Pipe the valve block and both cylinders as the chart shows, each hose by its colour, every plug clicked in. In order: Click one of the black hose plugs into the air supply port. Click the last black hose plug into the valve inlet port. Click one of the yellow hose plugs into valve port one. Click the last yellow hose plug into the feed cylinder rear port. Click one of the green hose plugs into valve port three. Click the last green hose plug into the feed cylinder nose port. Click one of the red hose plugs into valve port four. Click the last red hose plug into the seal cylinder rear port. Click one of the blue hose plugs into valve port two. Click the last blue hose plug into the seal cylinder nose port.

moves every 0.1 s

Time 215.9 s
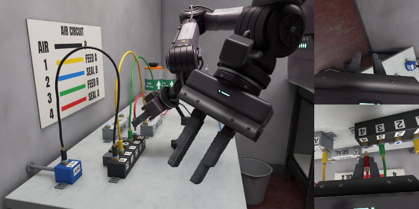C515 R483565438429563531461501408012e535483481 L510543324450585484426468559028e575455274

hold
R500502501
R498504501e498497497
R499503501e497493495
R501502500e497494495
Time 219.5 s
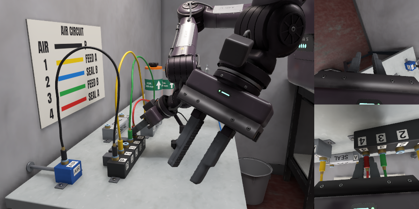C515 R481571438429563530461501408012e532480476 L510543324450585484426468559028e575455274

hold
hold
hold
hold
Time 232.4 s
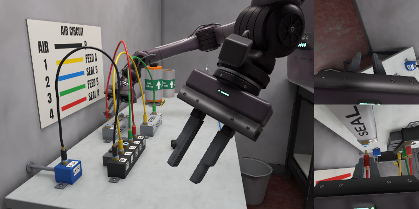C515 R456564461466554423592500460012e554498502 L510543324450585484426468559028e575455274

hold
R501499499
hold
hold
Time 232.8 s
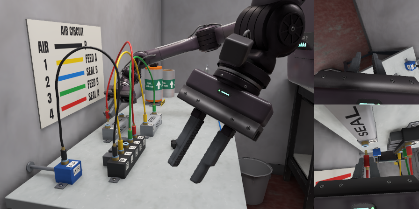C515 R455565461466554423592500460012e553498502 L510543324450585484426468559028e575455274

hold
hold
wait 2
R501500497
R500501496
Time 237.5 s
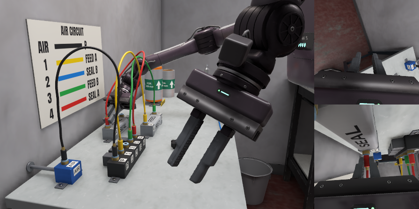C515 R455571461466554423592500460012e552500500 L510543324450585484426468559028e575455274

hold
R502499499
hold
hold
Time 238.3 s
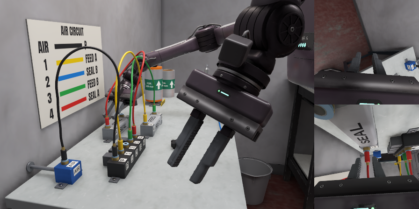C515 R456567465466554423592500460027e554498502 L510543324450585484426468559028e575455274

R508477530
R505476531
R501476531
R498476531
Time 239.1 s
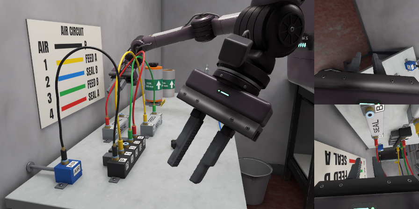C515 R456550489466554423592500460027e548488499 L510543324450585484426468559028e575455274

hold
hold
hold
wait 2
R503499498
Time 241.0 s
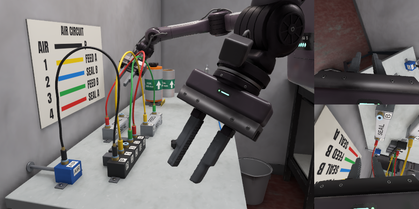C515 R464541496456557431589539477027e568482514 L510543324450585484426468559028e575455274

R522492513511492513500
R524493513511492513500
R525494513511491513500
R527495512511491512500
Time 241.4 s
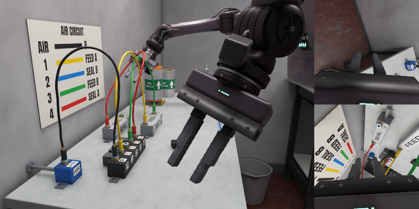C515 R474538502453559435581559495027e580481519 L510543324450585484426468559028e575455274

R528496511511491511500
R529497510511490511500
R529498508511489512500
R530500507511489511500
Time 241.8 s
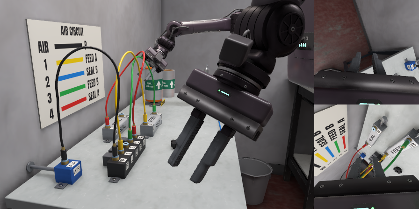C515 R486537507451562438568571518027e593483521 L510543324450585484426468559028e575455274

R531502505511489510500
R531503503511489510500
R531503501510489510500e524509500
R532504499510488510500e525508497
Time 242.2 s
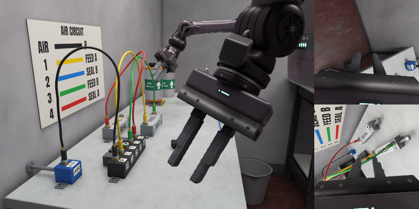C515 R499539509451564441552576540027e605486521 L510543324450585484426468559028e575455274

R531505497510487510500
R531507494510487509500
R530507492510487510500
R530508489510487510500
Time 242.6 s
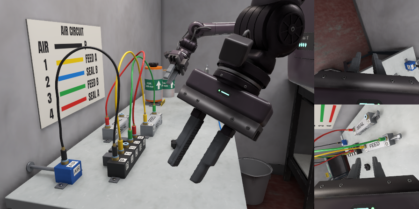C515 R512542507453566441530575559027e616487520 L510543324450585484426468559028e575455274

R530509487510487509500
R529510485510486509500e522502493
R527510483509486509500e520501494
R526511481508486508500e518501493
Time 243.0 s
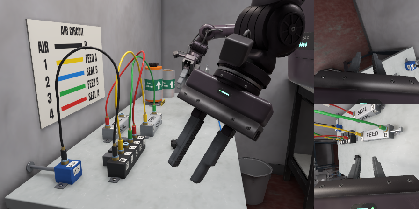C515 R525547501455568442506567574027e627487517 L510543324450585484426468559028e575455274

R526512479508486508500
R524512477508485509500
R524513475508485509500
R522513474507485509500
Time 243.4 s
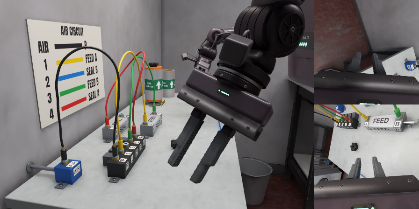C515 R535553491459570441481557580027e636487513 L510543324450585483426468559028e574455274

R521513473507485508500
R520513472507485508500e509497495
R518513472506484509500e506498496
R517513471506484509500e504498498
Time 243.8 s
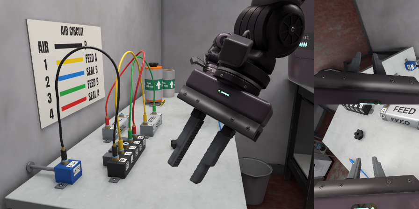C515 R544559479464571439455544578027e640485511 L510543324450585484426468559028e574455274

R516513471506485509500e503497499
R515513471505485509500e500497501
R513513472504484509500e496499503
R511513473504484509500e493499506
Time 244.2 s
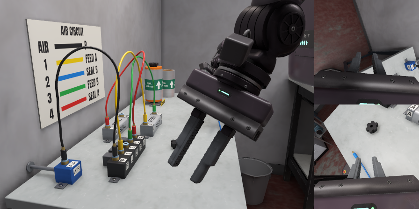C515 R550565467469571437433531567027e640484511 L510543324450585483426468559028e574454274

R511513474504484509500e491499506
R510511475503484509500e489500508
R509512477503484509500e486501508
R507511478502484509500
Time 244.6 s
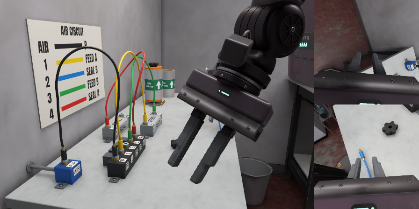C515 R554571456475571434415517550027e636484513 L510543324450585484426468559028e574455274

R506510480502484509500
R505510483501485509500e477496511
R503510485501487508500e474494511
R502509489500490506500e476496508
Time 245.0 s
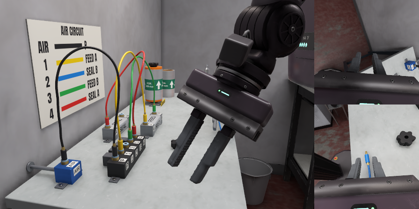C515 R555575448482569430404504529027e626482517 L510543324450585484426468559028e575455274

R502506492500493504500e483498505
R502502496e492499503
R502500498500499501500e497499502
hold
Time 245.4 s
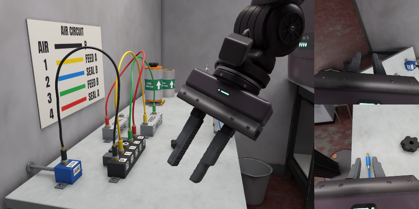C515 R555577446484568429403500523027e622481519 L510543324450585484426468559028e575455274

hold
hold
R501499500
R500499501
hold
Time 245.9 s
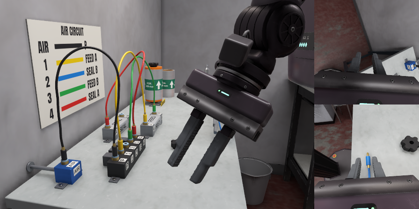C515 R555577447484568429403500523027e622481519 L510543324450585484426468559028e575455274

hold
hold
R500505498
R499511496e481498505
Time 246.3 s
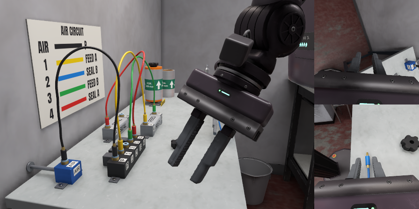C515 R555579446484568429403500523027e620481519 L510543324450585484426468559028e575455274

R499515494e474497506
R499517493e473500505
R500514494e477501503
R501510496
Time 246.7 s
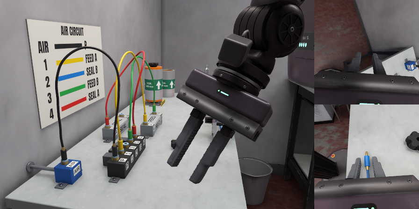C515 R554585444484568429403500523027e610481521 L510543324450585484426468559028e575455274

R501505497
hold
hold
R501500499500500500473
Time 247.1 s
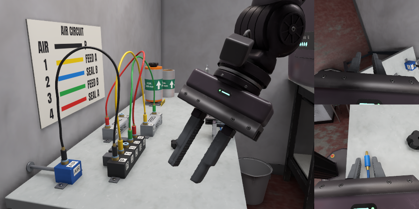C515 R554586444483568429403500523027e608481521 L510543324450585484426468559028e574455274

hold
hold
hold
hold
hold
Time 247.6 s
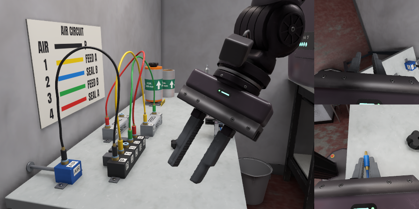C515 R554586444483568429403500523013e608481521 L510543324450585484426468559028e574455274

hold
hold
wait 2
R499497493501499500500 L499497500502498500500
R497492487503497502500e490499501 L496494501503497500500e500501500
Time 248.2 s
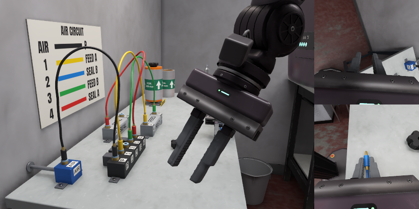C515 R554586443484568429403500522012e608481521 L510543324450585484425467557028e575455274

R492487477506494504500 L491491502505494500500e500498500
R488486469508491505500 L486489503508492501500e499498502
R481486462509489507500 L480488505510491501500
R478487459511489508500 L475488506511489500500
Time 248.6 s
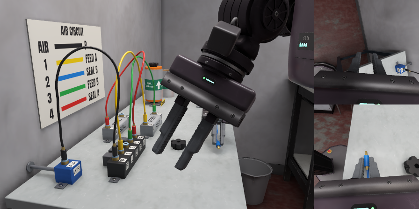C515 R548580430487575435401490509012e598484521 L504538326451586488420461545028e574454275

R474488461512489509500 L471488507511489500500
R471489465512489509500 L468489508512489501500
R470489470513490509500 L467490509512489501500
R468489474513490509500 L468490509512490501500
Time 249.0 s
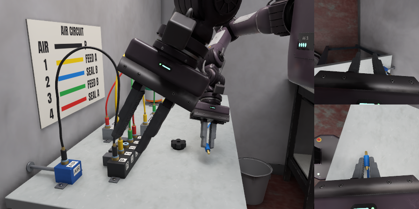C515 R536576414486584447403477490012e573489515 L489534329453588495414455523028e569454278

R467489479513490509500e444496469 L469491507512490500500
R467489484514490509500 L471492506512490500500
R468489489514491508500 L474493505513490501500
R468489492514491508500 L479495504513490501500
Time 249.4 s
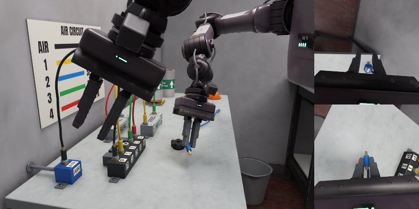C515 R521571407481591463410469471012e551486502 L476531332453588504412453501028e564456281

R469489496514491508500 L485496502513490500500
R469490499514491508500 L490497500513491500500e499506498
R470491502514490508500 L496498498513491500500
R471491505514490508500e482482474 L503500496513491499500
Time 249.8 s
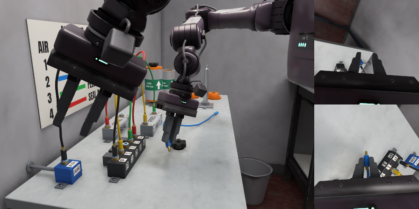C515 R507567406474594479419467451012e540481490 L470530332452586514413455479028e565459280

R473491507514491509500e484481474 L511502494513491499500
R474491508514491509500 L516502492513491499500
R476493509515491508500 L523503490513491499500
R477494510515491508500 L529504489513492498500
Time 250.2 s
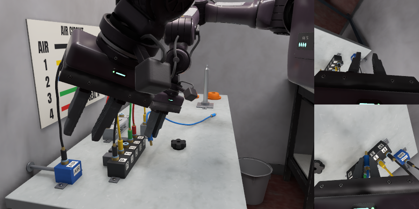C515 R495564409464593495431470434012e535474480 L477531328450583524417463458028e574464271

R478494510514491508500 L534505487514492498500
R480496511514491507500 L537505486514492498500
R483497511515491508500 L540506486513492497500
R485497510515491508500 L541506486513492497500
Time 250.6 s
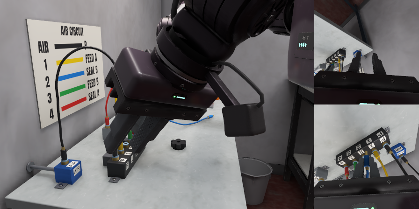C515 R485562413453588510445479419012e532471473 L492534322449579535422476442028e593474262

R487499510514492507500e494491478 L539506487513492497500
R489501510514492507500e495491479 L537505488513493496500
R490502508514492507500 L531504490512494496500
R493504507513492506500 L525503492510494497500
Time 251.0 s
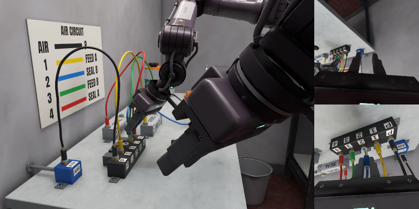C515 R480563417442579521457493410012e530468464 L508536316449574544429492430028e614483259

R495504505509494505500 L518502495507496498500
R497503504505497503500 L511501498505497498500
R500502503503499502500 L506500500
R501500502
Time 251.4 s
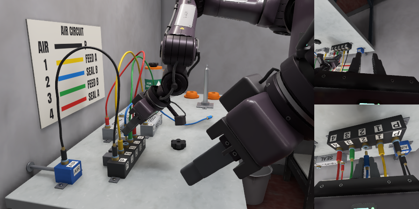C515 R478564418437573525463500407012e529469460 L513537315448571548432500426028e621486260

hold
hold
hold
hold
L501499502
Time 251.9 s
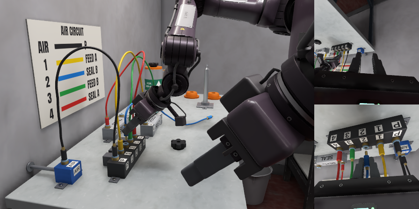C515 R478564418437573525463500407012e529469460 L513537314448571547432500426028e621486260

R501500502 L501498503
hold
hold
hold
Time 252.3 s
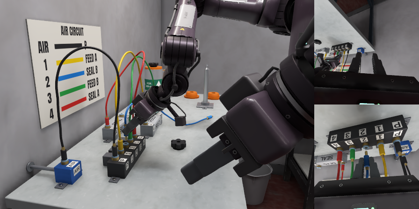C515 R478564419437573525463500407012e529469460 L513537315448571547432500426028e621486260

R500502501
R499505501
R500507501
R501508501
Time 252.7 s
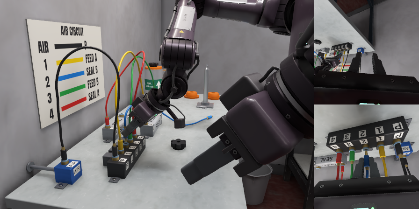C515 R477566419437573525463500407012e528470460 L513537315448571547432500426028e621486260

R501510501
R501510501
R502507501
hold
